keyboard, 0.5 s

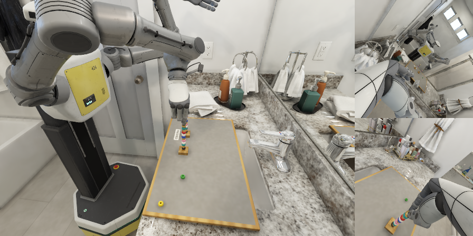R 13 345 497, 1 100 0, 0 0 -100, 0, tips 18 44 133, 19 54 134, 7 49 68, -11 47 60. L 111 -39 838, 26 19 -95, -88 -35 -32, 104, tips 9 10 133, 25 -112 135, 7 -113 135, -11 -113 131. Base. Camera 512, -1 55 83, 100 2 0

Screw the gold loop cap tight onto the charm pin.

R> w2 e56 thumb 0 0 -1
